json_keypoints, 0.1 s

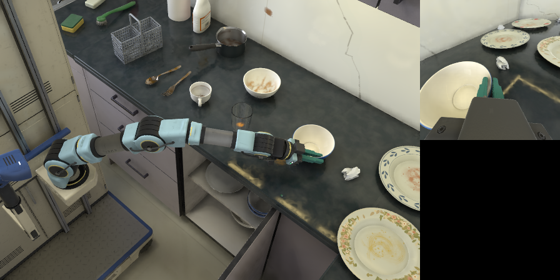R 732 -853 936, 68 -57 -46, -71 -68 -20, 10. Camera -204 -1146 2133, 48 41 -78, 67 -75 2
{"arm": {"points": [651.0, -784.4, 991.0, 743.0, -842.8, 938.5, 721.7, -863.1, 932.5]}}

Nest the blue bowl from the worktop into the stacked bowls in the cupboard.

{"arm": {"points": [650.3, -785.2, 996.8, 739.0, -847.2, 944.1, 724.9, -860.7, 940.0]}}
